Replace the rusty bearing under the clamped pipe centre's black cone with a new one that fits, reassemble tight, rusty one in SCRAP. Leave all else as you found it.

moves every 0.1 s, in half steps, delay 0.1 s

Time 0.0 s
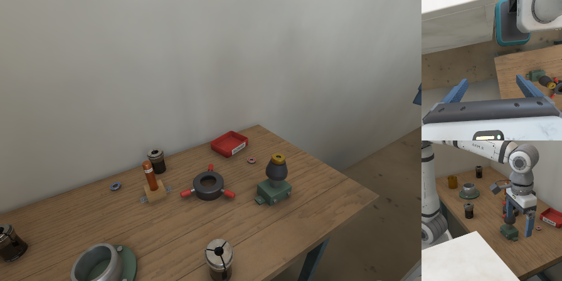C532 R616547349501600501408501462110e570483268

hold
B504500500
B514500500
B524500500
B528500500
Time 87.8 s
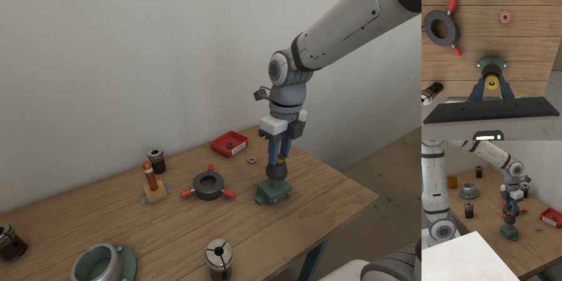C532 R539586354500600500585499553033e563482276

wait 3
R500502500
hold
hold
R500500500500502500523
hold
hold
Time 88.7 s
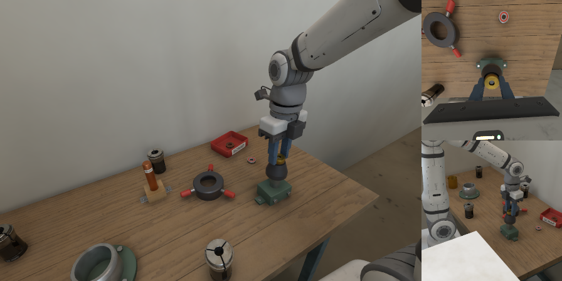C532 R539586354500600500585499553040e563482276

R500494500
R500472498
R502448496
R503422488
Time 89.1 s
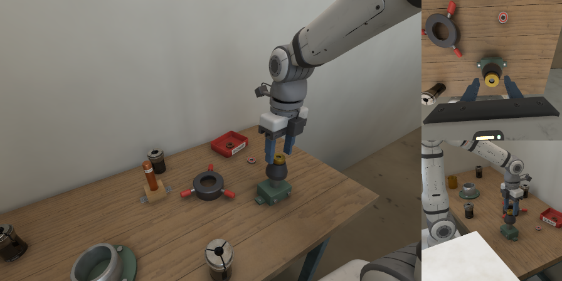C532 R539581353500600501585499552056e564482273

R507406480
R510404465
R514414455
R514436457498500500500
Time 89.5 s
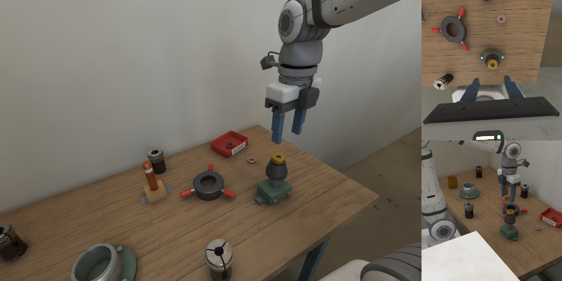C532 R541561346500600501585499552056e569484260

R510458465
R505480482
hold
hold
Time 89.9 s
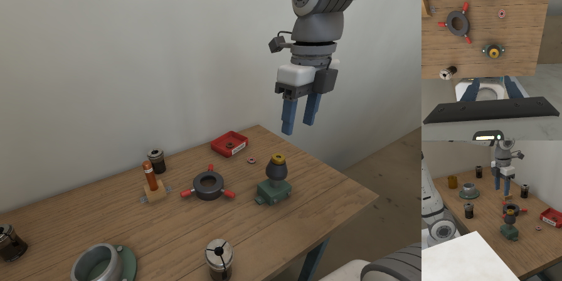C532 R542556342500600500585500552056e570485254

hold
hold
hold
hold
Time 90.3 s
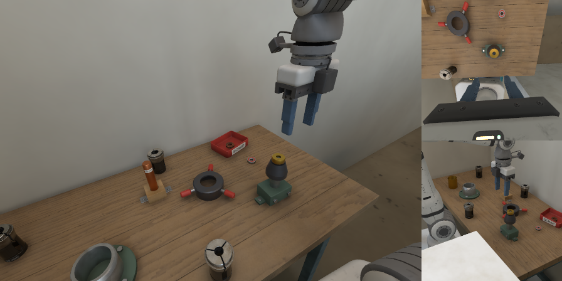C532 R542556342500600500585500552056e570485254

hold
hold
hold
hold
